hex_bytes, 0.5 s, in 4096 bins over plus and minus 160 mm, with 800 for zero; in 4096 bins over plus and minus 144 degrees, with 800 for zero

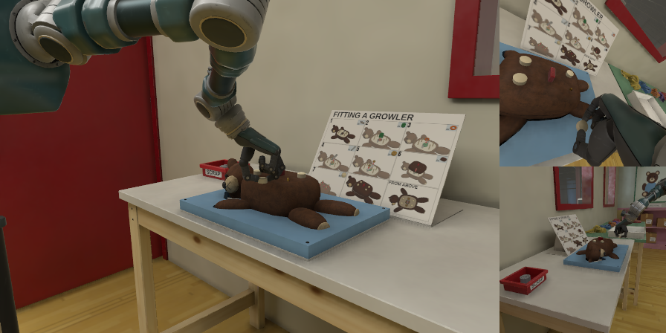R 26 217 859, 0 100 -1, 99 0 16, 7, tips 18 31 106, 18 62 108, 7 43 65, -10 41 58, -21 40 53. Base. Camera 308, 0 20 98, 100 2 0

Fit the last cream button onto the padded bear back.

A30AD8730800800800FFF80080080080080080080080D7E68018067F47FC80A7F4800800800
